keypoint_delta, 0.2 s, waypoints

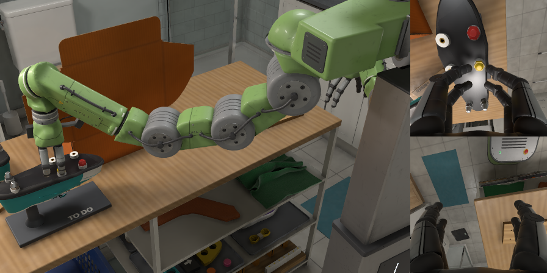R 518 869 1439, 0 100 0, -88 0 -47, 126, tips 18 -74 147, 18 74 147, -18 74 147, -18 -74 147. L -388 788 938, -6 100 -3, 39 0 -92, 24, tips 19 20 146, 18 -20 147, -18 -20 147, -18 19 147. Base. Camera 982, 1 59 81, 100 -1 0

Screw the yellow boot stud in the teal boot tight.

R501500500499500501499500501 L503501496520499511492499478t500500500i500501500m500500500r500500500 B500500500
